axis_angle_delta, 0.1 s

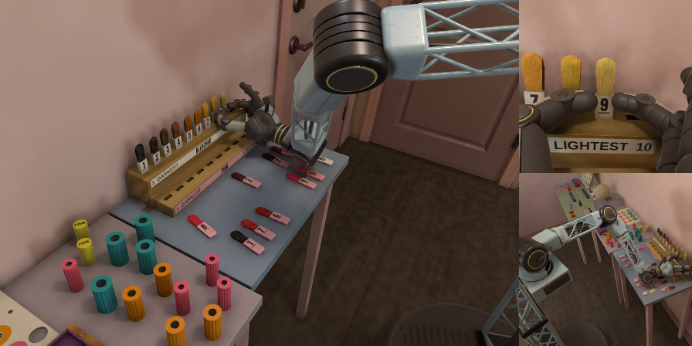R 858 -316 909, 93 -36 11, -36 -93 2, 15, tips 0 -21 158, 30 98 175, 0 17 160, -30 106 172. Camera 582 703 1464, 13 -79 -60, -98 -19 5

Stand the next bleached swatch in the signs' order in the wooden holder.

position: -0.1 0.0 -0.1; rotation: -0.02 0.01 1.00 0.5; gripper: 1.2; thumb: 0.0 -0.1 0.0; index: 0.0 0.0 0.0; middle: 0.0 -0.1 0.0; ring: 0.0 0.1 0.0
